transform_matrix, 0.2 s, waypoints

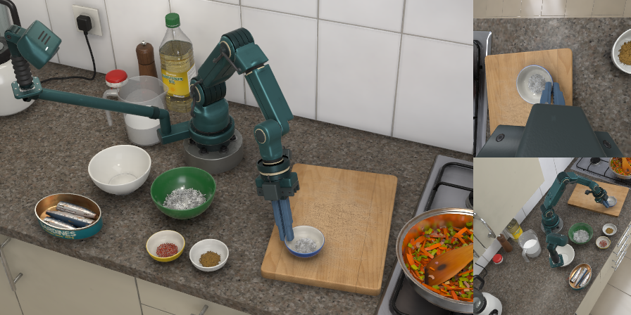R 379 34 953, 36 1 -93, -65 -72 -26, 4. Camera 1450 -423 2128, -73 24 -64, 35 93 -5
matrix: 0.673 -0.645 0.361 0.379 -0.695 -0.719 0.010 0.034 0.253 -0.258 -0.932 0.953; gripper: 0.004

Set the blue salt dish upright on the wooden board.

matrix: 0.675 -0.647 0.353 0.379 -0.695 -0.719 0.012 0.033 0.246 -0.254 -0.935 0.953; gripper: 0.026
